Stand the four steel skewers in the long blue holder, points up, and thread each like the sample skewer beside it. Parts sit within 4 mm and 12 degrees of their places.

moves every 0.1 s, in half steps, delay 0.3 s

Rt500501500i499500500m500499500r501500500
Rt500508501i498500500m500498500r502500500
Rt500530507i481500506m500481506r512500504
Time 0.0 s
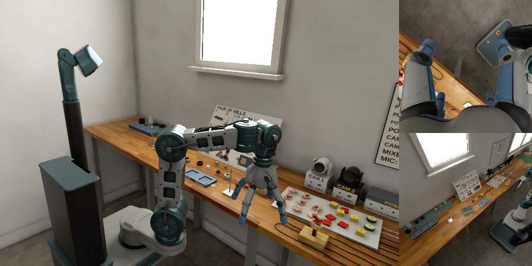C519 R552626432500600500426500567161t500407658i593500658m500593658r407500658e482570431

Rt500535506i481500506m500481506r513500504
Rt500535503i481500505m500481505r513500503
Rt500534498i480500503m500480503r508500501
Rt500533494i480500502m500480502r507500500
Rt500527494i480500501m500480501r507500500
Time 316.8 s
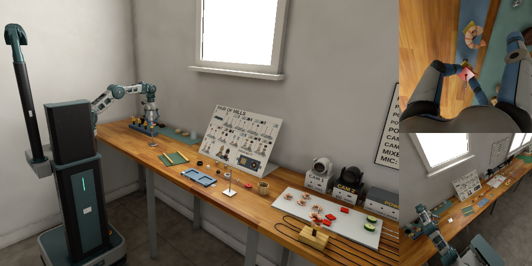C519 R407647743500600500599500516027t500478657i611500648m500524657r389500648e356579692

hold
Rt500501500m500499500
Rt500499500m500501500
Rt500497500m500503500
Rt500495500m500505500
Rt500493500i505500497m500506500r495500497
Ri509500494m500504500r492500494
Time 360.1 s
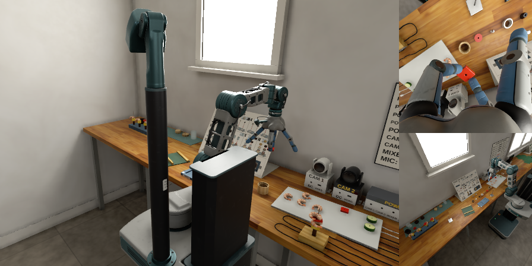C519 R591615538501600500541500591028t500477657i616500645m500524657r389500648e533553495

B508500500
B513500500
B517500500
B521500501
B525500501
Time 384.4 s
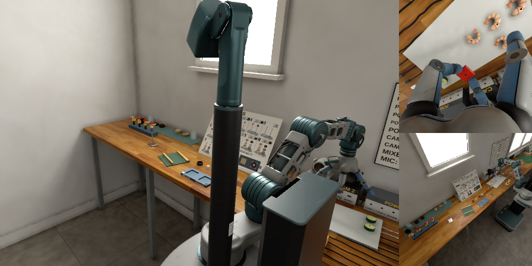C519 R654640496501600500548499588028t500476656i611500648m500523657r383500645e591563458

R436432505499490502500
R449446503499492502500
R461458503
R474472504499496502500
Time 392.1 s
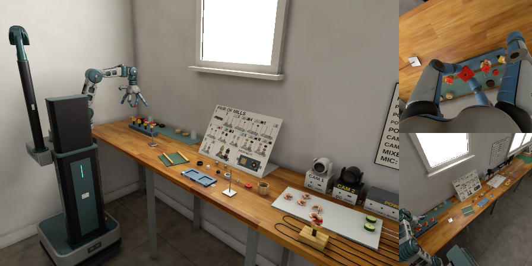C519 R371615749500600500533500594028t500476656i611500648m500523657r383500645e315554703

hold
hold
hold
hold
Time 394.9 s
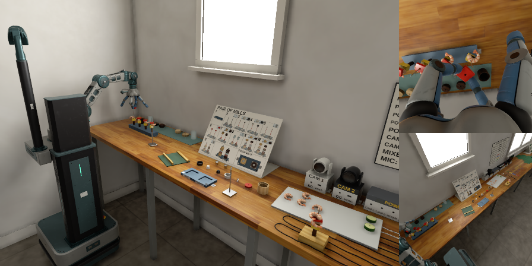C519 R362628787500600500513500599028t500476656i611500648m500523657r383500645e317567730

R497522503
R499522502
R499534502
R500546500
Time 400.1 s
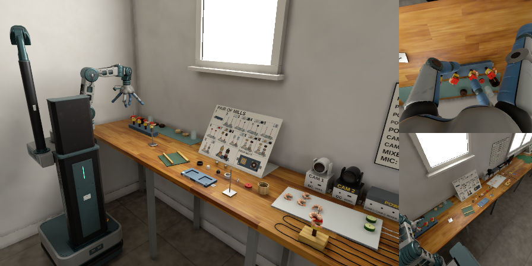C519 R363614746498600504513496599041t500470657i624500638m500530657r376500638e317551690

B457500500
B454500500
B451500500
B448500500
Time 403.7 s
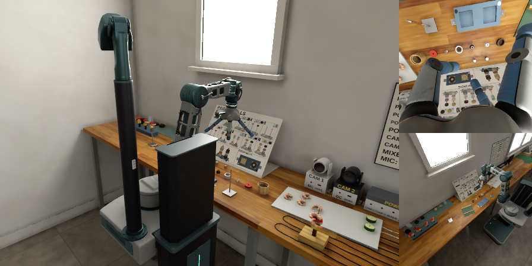C519 R551614569498600505514496599041t500470657i624500638m500530657r376500638e504551514

B445500500
B448500500
B451500500
B454500500
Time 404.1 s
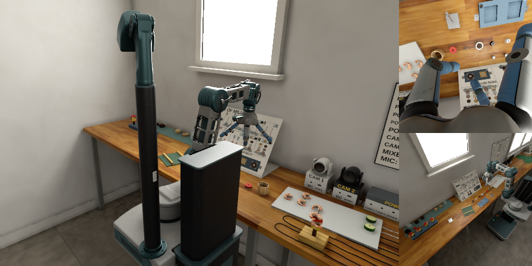C519 R567614554498600505514496599041t500470657i624500638m500530657r376500638e522551497

B457500499
B460500499
B463500499
B467500500
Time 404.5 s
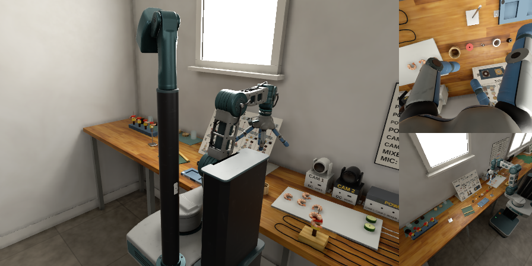C519 R584614538498600505514496599041t500470657i624500638m500530657r376500638e537551483

B470500500
B473500500
B476500500
B480500500
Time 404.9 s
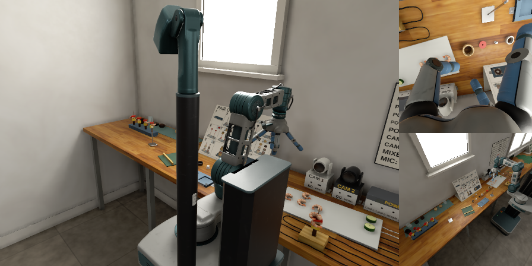C519 R595614527498600505514496599041t500470657i624500638m500530657r376500638e547551472

B484500500
B488500500
B491500500
B495500500
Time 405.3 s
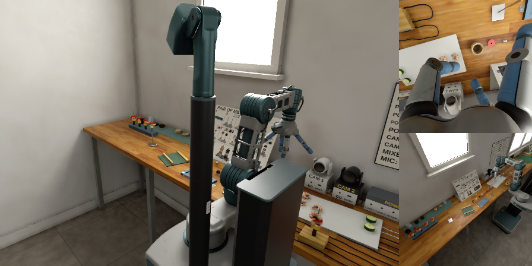C519 R601614522498600505514496599041t500470657i624500638m500530657r376500638e554551466

hold
hold
hold
hold
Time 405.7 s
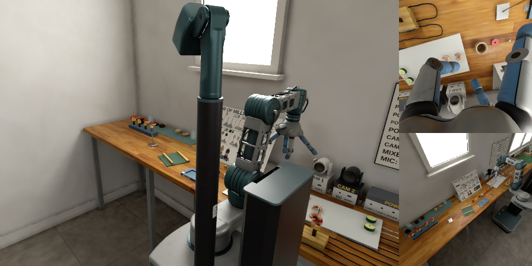C519 R603614519498600505514496599041t500470657i624500638m500530657r376500638e556551464

R509518497t500508500m500492500
R519538491t500503499m500495498
R531560487502500501500t500513494i498500502m500480491r502500502
R541576483t500505500i500500499m500496500r500500499
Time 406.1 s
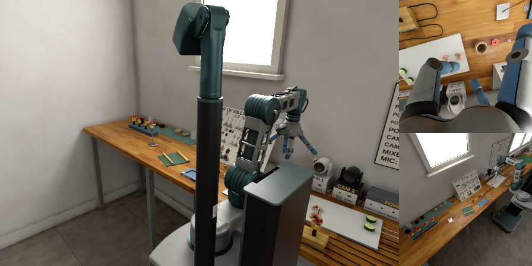C519 R603615519498600505514496599041t500470657i624500638m500530657r376500638e556551465

R548586481504502501500t500501502m500500502
R548590481t500498503m500504504
R548590481t500500501m500501501
R546588481502500501500t500513494i498500502m500482491r502500502
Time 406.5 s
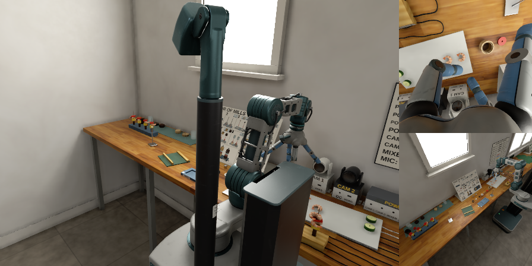C519 R611631516497600506515495599021t500479656i623500639m500519655r376500639e561552465

R543580482t500503500i500500499m500498501r500500499
R536568484504502499500t500508497i499500501m500489495r502500501
R529554488t500494503i501500499m500508504r499500499
R521542492t500496502m500506503
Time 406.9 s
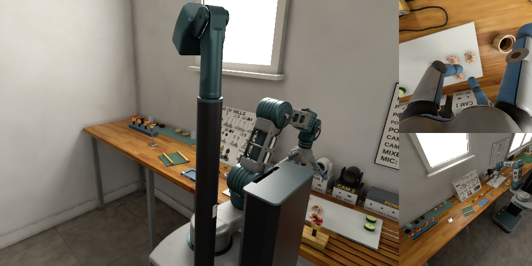C519 R620647513495600507515494599009t500485655i623500639m500513653r377500639e571556468

R516528495
R509518497500500500500
R505508497
hold
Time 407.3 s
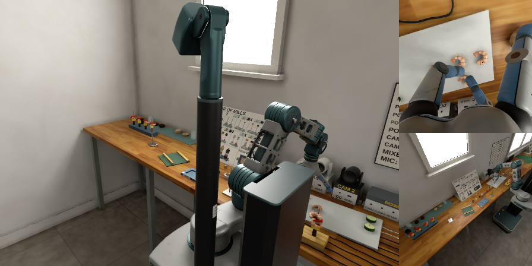C519 R626658511495600508516492598016t500482657i624500638m500517656r376500638e577559469

R500500500
hold
hold
hold
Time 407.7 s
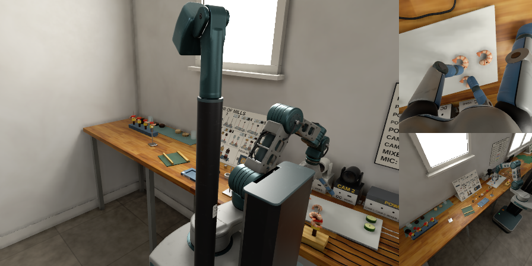C519 R627659510495600508516493598019t500481657i624500638m500519657r376500638e578560469

R500516500500502500500
R501534498500504500500
R503542499
R502536501503504499500
R500528500
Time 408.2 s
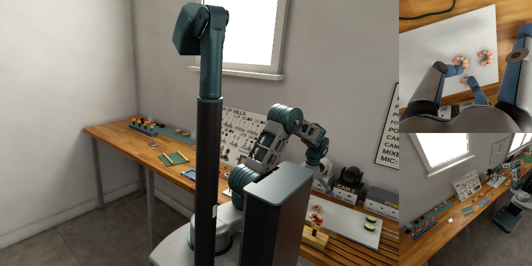C519 R627663510495600508517493598019t500481657i624500638m500519657r376500638e579561470

R500518500
R500510500
hold
hold
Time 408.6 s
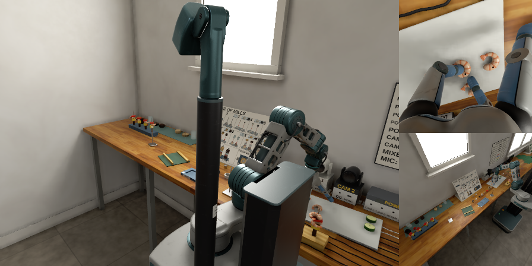C519 R627669510496599509519492598019t500481657i624500638m500519657r376500638e581562471

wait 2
Rm500495500
hold
Rm500495500
Rt500502499m500498498r501500501
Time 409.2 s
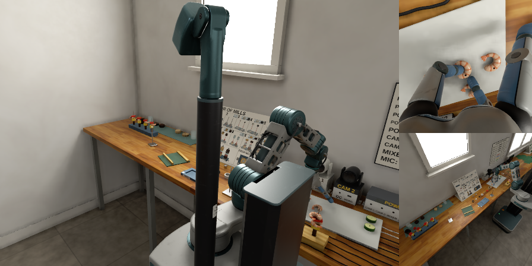C519 R627669510496599509519492598019t500481657i624500638m500519657r376500638e581562471

Rt500505498i497500503m500494496r505500504
Ri494500506r507500506
Ri493500506m500495498r507500506
Rt500502499i494500505m500497499r507500505
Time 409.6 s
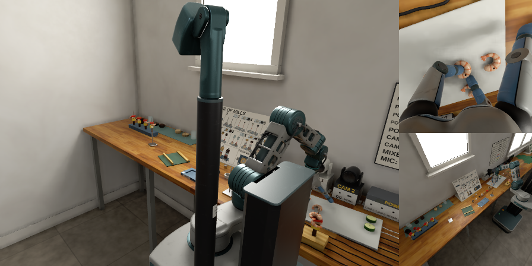C519 R627669510496599509519492598015t500481657i624500638m500515657r376500638e581562471

Ri497500502r507500505
Ri498500502
Ri498500501
Ri497500502
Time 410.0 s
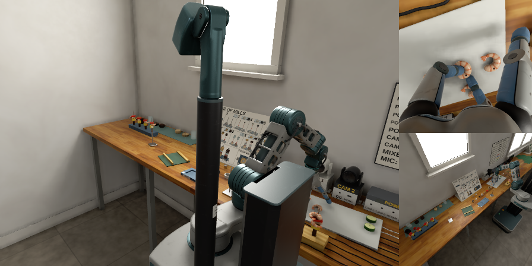C519 R627669510496599509519492598014t500482657i616500645m500515657r386500646e581563471

Ri499500501
R500496500498500499500i497500502
R500482500492500498500
R497462503487502494500i500500499
R489432507487514494500i499500500
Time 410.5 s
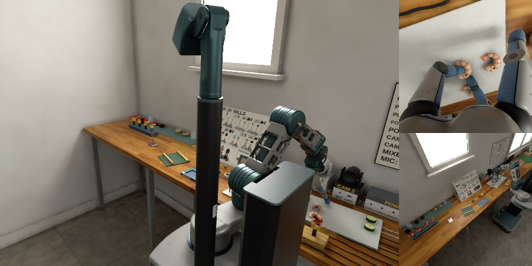C519 R627669510496600509519492598014t500482657i614500647m500515657r388500648e581562471

R484408512490526497500
R479394512496534499500i498500501m500495498r501500501e457474484
R477390514500538500500t500503499i498500502m500495497r502500502
R477388514504540501500i497500502m500494497r504500502
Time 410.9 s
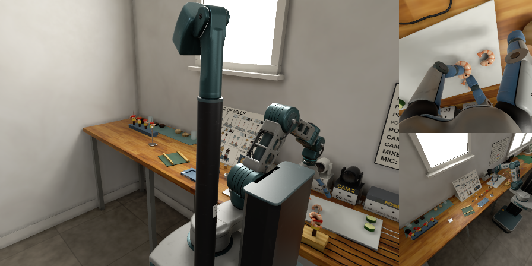C519 R625654512500600501531499595014t500482657i612500648m500515657r388500648e573559472

R476390516504538501500t500504499i496500503m500493497r504500502
R477398514501536503500t500504498i494500504m500494497
R479408512501534503500r505500503
R484424510502526501500i496500502
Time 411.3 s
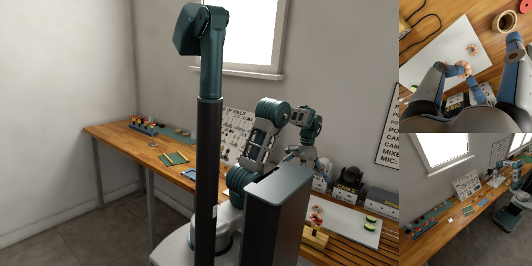C519 R620631515501600504555497583013t500482657i608500650m500515657r392500650e565554468

R487442507502520501500
R490460505502514501500
R495474503499510502500
R497488501i499500501r501500501
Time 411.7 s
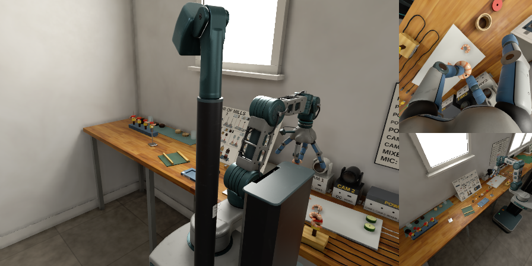C519 R617617516501600505568496573013t500483657i603500653m500515657r396500653e561553468

Rt500502499i501500500m500496498r499500500
Rt500502500i504500498m500497499r496500498
Ri506500497r495500496
Ri506500496r495500496
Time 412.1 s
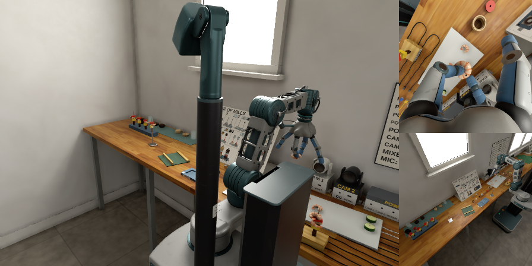C519 R616614517501600504572497570014t500482657i604500653m500515657r396500653e561553468

Rr496500497
B504500500
B508500500
B512500500
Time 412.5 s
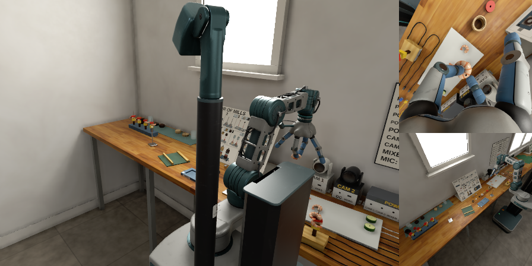C519 R616614517501600504572497570014t500483657i610500649m500516657r391500649e561553468

B516500500
Ri501500499r499500499 B521500500
B525500500
B529500500
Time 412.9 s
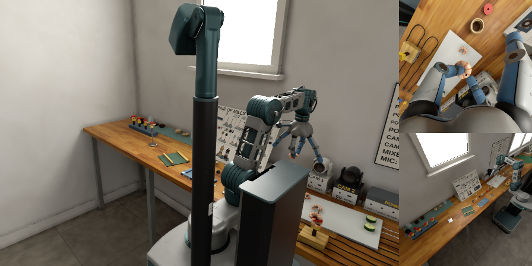C519 R613614520501600504572497570014t500483657i610500649m500516657r390500649e558553471

B532500501
B536500501
B540500501
B544500500
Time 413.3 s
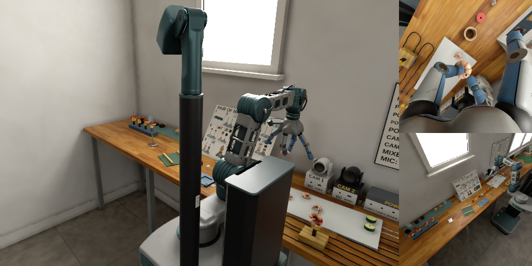C519 R604614529501600504572497570014t500483657i611500648m500516657r389500648e549553480

B547500500
B550500500
B553500500
B556500501
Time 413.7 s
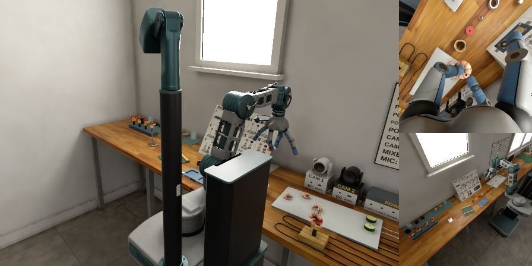C519 R590614542501600504571497570014t500483657i611500648m500516657r389500648e535553493

B559500501
B561500501
B564500500
B566500500
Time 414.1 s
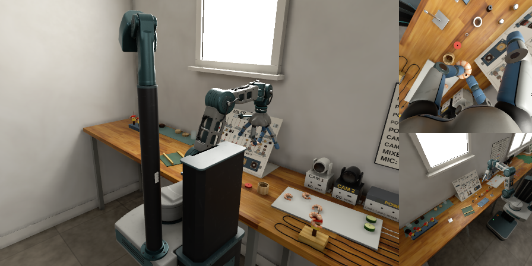C519 R570614561501600504571497570014t500483657i611500648m500516657r389500648e518553510

B568500501
B570500501
B571500501
B573500500
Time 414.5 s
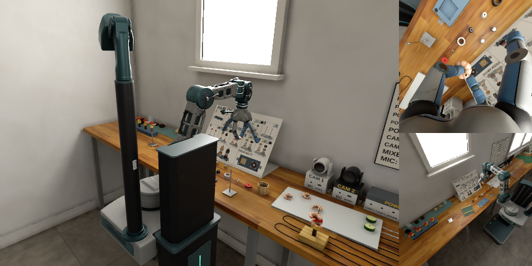C519 R552614579501600504571497570014t500483657i611500648m500516657r389500648e497553529

B574500501
B575500501
B575500501
B575500500
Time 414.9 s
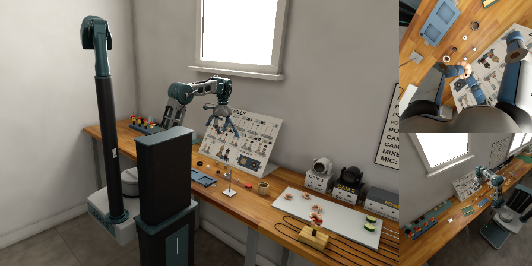C519 R528614601501600504571497570014t500483657i611500648m500516657r389500648e474553551

B575500500
B576500501
B576500501
B575500501
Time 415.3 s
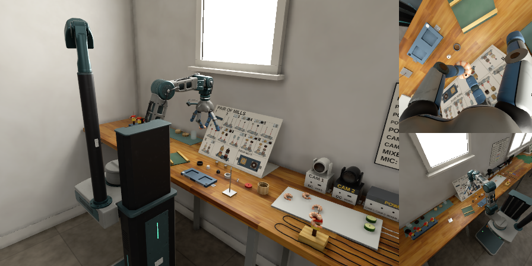C519 R501614626501600504571497570014t500483657i611500648m500516657r389500648e450553574

B574500500
B573500500
B572500501
B570500501
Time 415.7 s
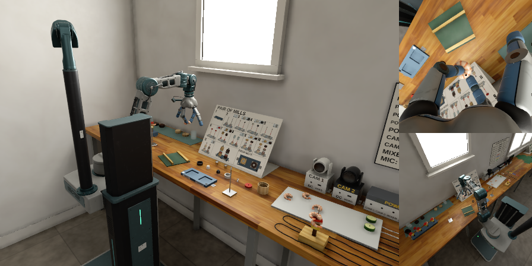C519 R480614646501600504571497570014t500483657i611500648m500516657r389500648e426553597

B568500501
B567500500
B565500501
B562500501
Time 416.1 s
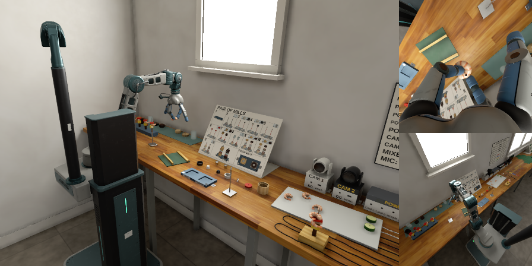C519 R455614670501600504571497571014t500483657i611500648m500516657r389500648e403553618

B559500501
B557500500
B554500500
B551500500
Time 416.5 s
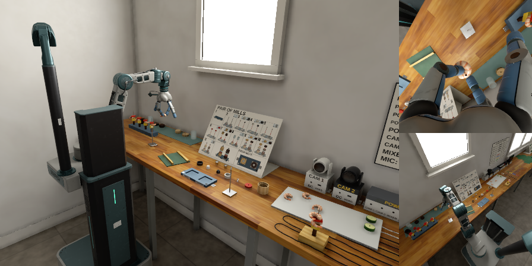C519 R435614688501600504571497571014t500483657i611500648m500516657r389500648e383553637

B548500500
B545500500
B541500501
B537500501
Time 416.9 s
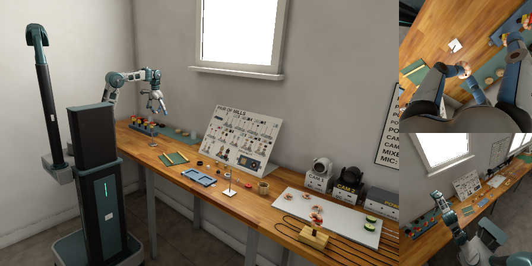C519 R419614703501600504571497571014t500483657i611500648m500516657r389500648e367553652

B533500500
B530500500
B526500500
B522500500
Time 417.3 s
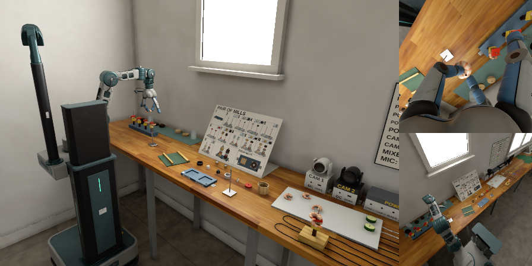C519 R408614714501600504571497571014t500483657i611500648m500516657r389500648e354553663

B517500500
B513500500
B509500500
B505500500
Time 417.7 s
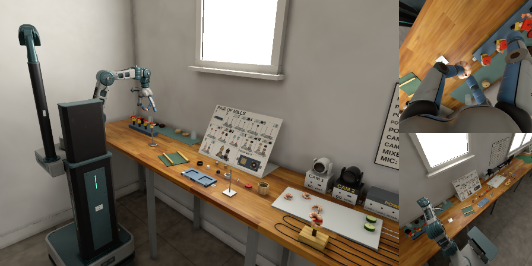C519 R401614720501600504570497571014t500483657i611500648m500516657r389500648e347553670

Rt500503498m500497499
hold
hold
hold
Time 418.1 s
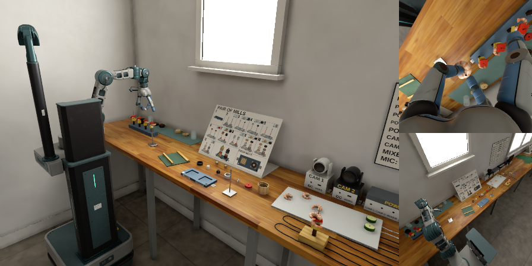C519 R399614722501600504570497571014t500483657i611500648m500516657r389500648e345553672

R502506507496502501500
R502512513491508501500
R501520523493518502500
R500524527496530501500
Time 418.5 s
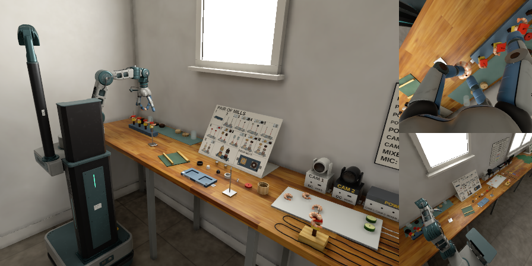C519 R400614722500600503571497570014t500483656i611500648m500516658r389500648e346553673

R504528528498536499500i500500501m500495497r500500501
R503530530501538498500i499500501m500494497r501500501
R503530530501538498500t500503499i497500502m500493497r503500502
R503528530500536500500t500504499i496500502m500493497r505500503
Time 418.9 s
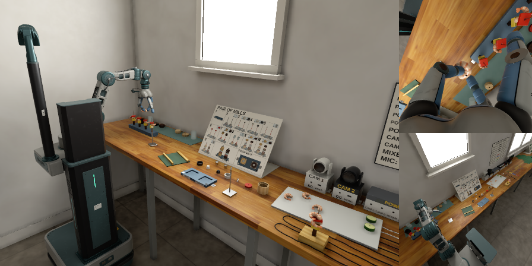C519 R400619727499600500583501556014t500483656i611500648m500516658r389500648e347555679

R504524528500534500500i495500503r506500503
R503522524501530498500t500504498i495500503r505500503
R502518520501524498500i495500503r504500502
R500514515500518500500
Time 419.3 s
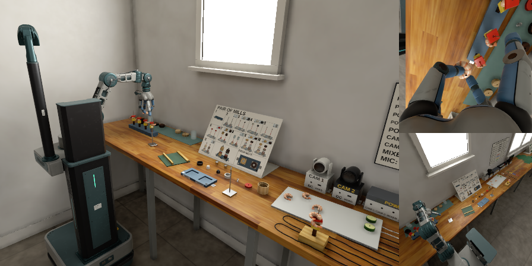C519 R401625733499600499595501532013t500483657i607500650m500515657r393500651e348558685

R501510511500512500500
R502506507503508499500
Rt500503499m500495498
Rt500502499i503500498m500497498r497500499
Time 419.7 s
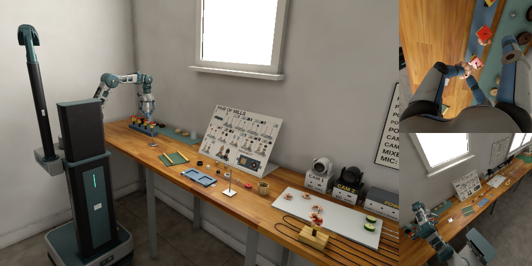C519 R402629737500600500598500518013t500483657i603500653m500515657r397500653e349560688

R500500500500500500500i505500497r495500497
Ri506500496m500496498r494500497
Ri505500497r495500497
hold
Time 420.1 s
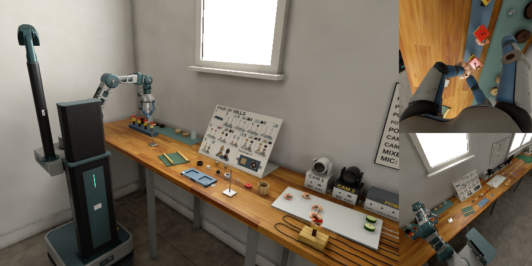C519 R402629737500600500599500517014t500483657i605500652m500516657r395500652e349560688

hold
R511502512501500504500i502500499r498500499
R524508522500500508500
R528514524500500508500
R523518520500500506500e567546506
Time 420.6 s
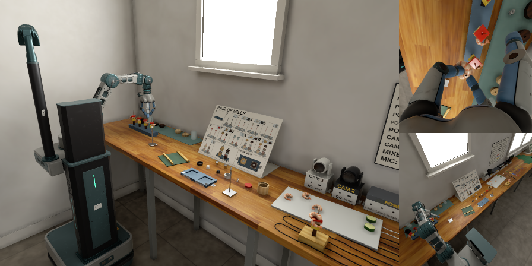C519 R402629737500600500599500517014t500483657i610500649m500516657r390500649e350561688

R511516512i499500500m500495498r501500500e561532494
R508520502t500503499i498500501m500494497r502500501e532510485
R501526498i497500502m500493497r503500502e503490484
R495534496502500501500i496500503m500494498r504500502
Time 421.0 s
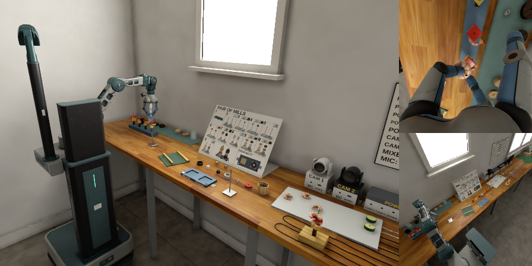C519 R407631742495600499599505517014t500483657i611500648m500516657r389500648e363569691

R498538499m500494497r504500502
R500542500i497500502m500495498r503500502
R498536499t500503499i499500500m500496498r501500501
R498524499m500495498
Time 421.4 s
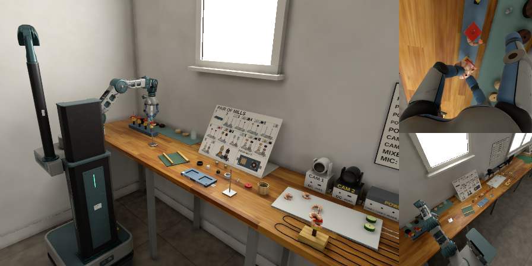C519 R407638742494600500599505516013t500483657i607500651m500515657r393500651e363568689

R500514500t500504498m500494497
Rt500502499i502500499m500496498r499500499
Ri503500498r497500498
Ri504500498r496500498
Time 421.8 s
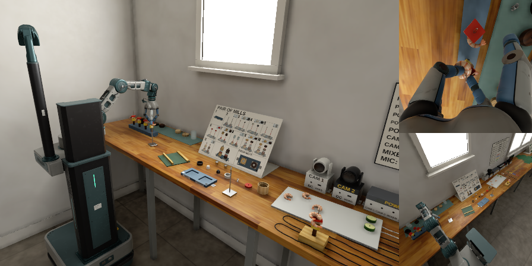C519 R407644742495600500598505516013t500483657i606500651m500515657r394500651e363568689

Rr496500498
Rm500497498
Rt500501499i499500500m500498499r501500500
Rt500499500i498500501m500501500r502500501
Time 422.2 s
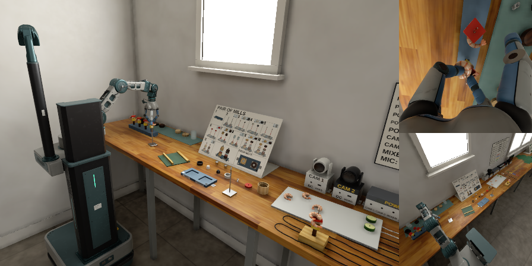C519 R407644742495600500599505516014t500483657i609500649m500515657r391500650e363568689

Rt500498500m500502500r502500501
hold
R501484498
R499462496
